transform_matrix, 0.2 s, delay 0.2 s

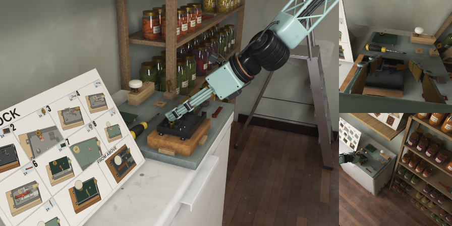R 970 501 93, 76 0 -65, 0 -100 -1, 105. Camera 592 1430 559, 37 -82 -43, -91 -41 0
matrix: 0.654 -0.004 0.756 0.970 -0.009 -1.000 0.003 0.501 0.756 -0.008 -0.654 0.093; gripper: 0.105

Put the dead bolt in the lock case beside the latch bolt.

matrix: 0.654 -0.004 0.756 0.966 -0.008 -1.000 0.002 0.501 0.756 -0.007 -0.654 0.100; gripper: 0.101
